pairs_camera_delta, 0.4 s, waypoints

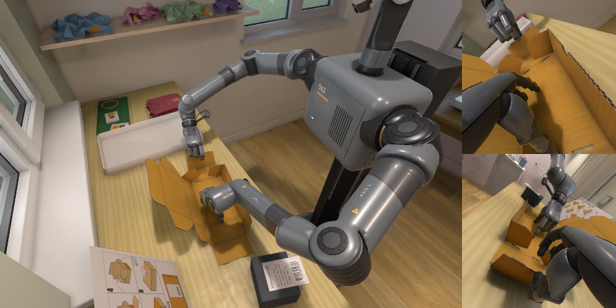R -139 14 1038, 7 87 49, 23 47 -85, 15, tips 18 26 104, 26 73 109, 6 44 75, -13 40 66. L -63 204 908, 1 72 69, 48 60 -64, 72, tips 17 13 122, 29 -107 123, 6 -44 75, -13 -40 67. Base. Camera 783, -2 -73 -69

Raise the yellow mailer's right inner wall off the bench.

R: position x=-10 y=-9 z=+29 rotation rx=+3.1 ry=-0.2 rz=+0.0 grip=+2 thumb thumb_x=+0 thumb_y=-2 thumb_z=+3 index index_x=+0 index_y=+0 index_z=+0 middle middle_x=+0 middle_y=+0 middle_z=+0 ring ring_x=+0 ring_y=+0 ring_z=+0 | L: position x=+1 y=+11 z=+8 rotation rx=+0.0 ry=+0.1 rz=-0.3 grip=-15 thumb thumb_x=+1 thumb_y=-9 thumb_z=+3 index index_x=+0 index_y=+4 index_z=+2 middle middle_x=+0 middle_y=+0 middle_z=+0 ring ring_x=+0 ring_y=+0 ring_z=+1 | base forward=+0 left=+0 turn_left=+0.1
